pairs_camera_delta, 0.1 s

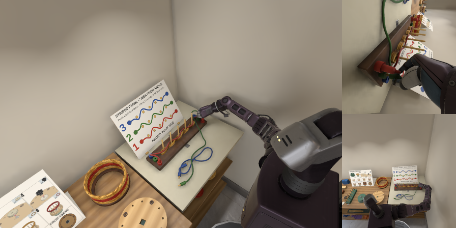R 180 3 1198, -43 5 90, -78 48 -40, 4, tips 13 28 104, 13 52 105, 6 38 53, -9 36 47, -18 35 43. Base. Camera 908, -8 -73 -68

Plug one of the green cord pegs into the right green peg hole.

position x=+1 y=+1 z=+3 rotation rx=+0.0 ry=+0.1 rz=+0.0 grip=-4 thumb thumb_x=+0 thumb_y=+9 thumb_z=-2 index index_x=+2 index_y=-9 index_z=-3 middle middle_x=+0 middle_y=-1 middle_z=+0 ring ring_x=+0 ring_y=-1 ring_z=-1 little little_x=+0 little_y=+0 little_z=+0 | base forward=+0 left=+0 turn_left=+0.0
